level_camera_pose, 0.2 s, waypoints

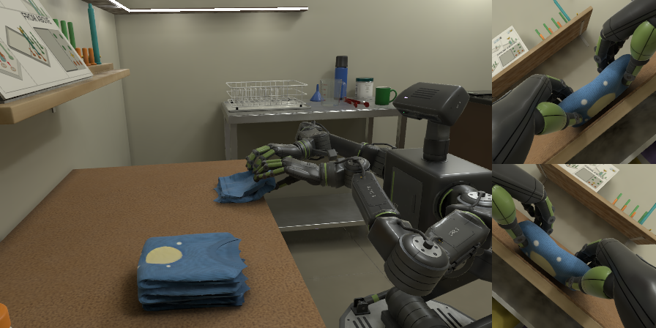R 42 360 1062, -63 71 -32, -62 -71 -33, 26, tips 15 47 125, 21 83 125, 4 93 125, -13 92 121, -28 99 105. L 57 358 957, -72 68 13, 66 74 -14, 27, tips 15 -48 124, 21 -86 125, 4 -93 125, -12 -92 121, -28 -95 107. Base. Camera 1187, -1 29 96, 100 2 0
R510590515437571468438429467026t500500500i500500500m500500500r500500500l500500500 L514590489428568513566574486027t500500500i500500500m500500500r500500500l500500500 B500500500

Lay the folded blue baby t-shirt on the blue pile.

R510590515437571468438429467022i500495500m500495500r500495500l500498501 L514590489428568513566574486023i500505500m500505500r500505500l500506502
